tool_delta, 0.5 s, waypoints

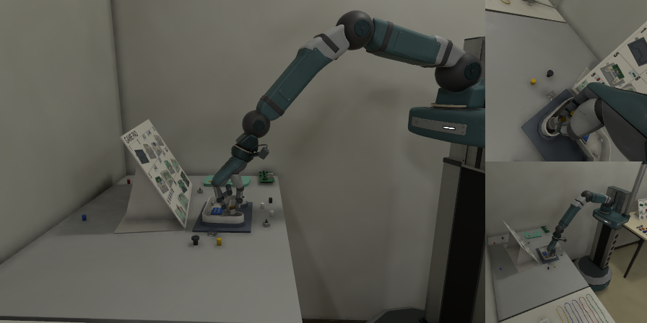R -33 337 889, 19 98 2, -97 19 -14, 5, tips 16 33 124, 15 60 125, 7 45 63. Base. Camera 1178, 0 23 97, 100 1 0

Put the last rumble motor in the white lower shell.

R500502519501499497495t501510497i502491497m500500500 B500500500
